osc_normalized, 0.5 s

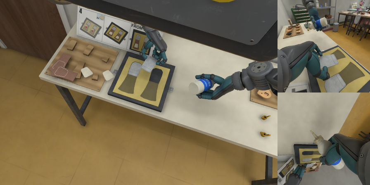R 190 -151 135, 19 95 -24, -46 -13 -88, 12, tips 16 32 123, 21 59 124, 4 60 123, -13 64 121. L 241 56 85, -48 10 -87, 16 99 3, 27, tips 16 -18 107, 16 -77 108, 6 -44 69, -10 -42 61. Base. Camera -280 -44 793, 45 12 -88, 35 -93 5

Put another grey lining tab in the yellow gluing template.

[0.000, 0.000, 0.000, 0.000, 0.000, 0.000, 1.00, 0.000, 0.000, 0.000, 0.000, 0.000, 0.000, 0.000, 0.000, 0.000, 0.000, 0.000, 0.000, 0.025, -0.208, -0.259, -0.020, 0.043, 0.251, 0.50, 0.000, 0.000, 0.000, 0.000, 0.000, 0.000, 0.000, 0.000, 0.000, 0.000, 0.000, 0.000, 0.000, 0.000, 0.000]
